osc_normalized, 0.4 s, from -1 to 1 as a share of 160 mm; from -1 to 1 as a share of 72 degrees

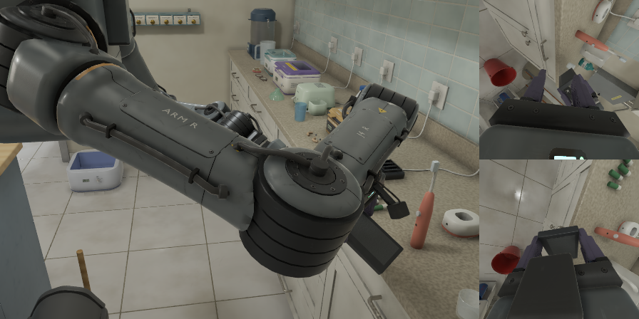R 531 -131 978, 19 31 -93, 82 48 33, 74. L 463 -2 980, 65 -53 -54, 58 -12 81, 50. Base. Camera 194 -735 1435, 15 88 -44, 99 -16 1

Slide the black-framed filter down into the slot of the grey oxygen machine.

[-0.025, 0.137, 0.121, 0.198, 0.186, -0.317, -0.36, -0.047, -0.166, 0.208, -0.302, 0.246, 0.242, -0.07, 0.000, 0.000, 0.000]
